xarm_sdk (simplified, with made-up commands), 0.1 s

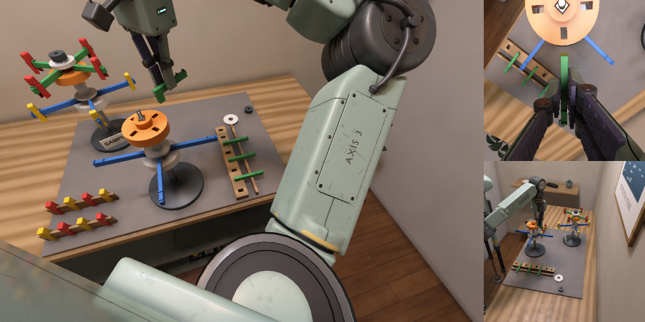R 523 286 315, 0 0 -100, 23 97 0, 7. Base. Camera 225 24 538, 56 19 -81, 33 -95 0
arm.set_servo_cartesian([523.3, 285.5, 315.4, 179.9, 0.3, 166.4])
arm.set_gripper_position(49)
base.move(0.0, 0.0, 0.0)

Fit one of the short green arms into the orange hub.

arm.set_servo_cartesian([498.6, 292.9, 309.4, 180.2, -0.2, 169.9])
arm.set_gripper_position(3)
base.move(0.1, 0.1, 0.0)
